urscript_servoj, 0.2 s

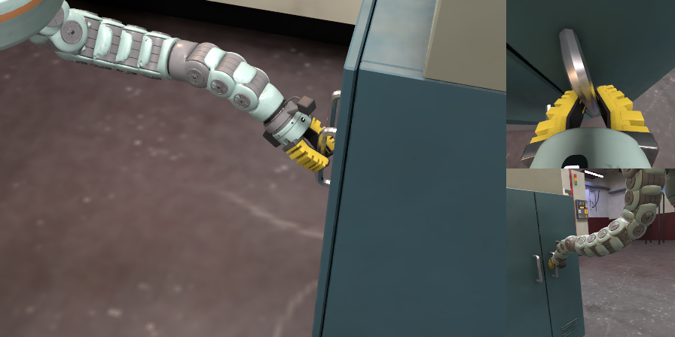R joints 73 8 -24 15 -47 -13 6, 629 -389 666, 46 -67 -58, -82 -57 0, 14. Torso joints 414. Camera 0 -1191 1762, 34 57 -75, 86 -51 1
servoj([1.2777, 0.1455, -0.4231, 0.2661, -0.8271, -0.2335, 0.0978])
rq_move(215)
set_torso([0.414])

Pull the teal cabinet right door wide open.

servoj([1.2859, 0.1436, -0.4215, 0.2673, -0.8222, -0.2319, 0.0811])
rq_move(243)
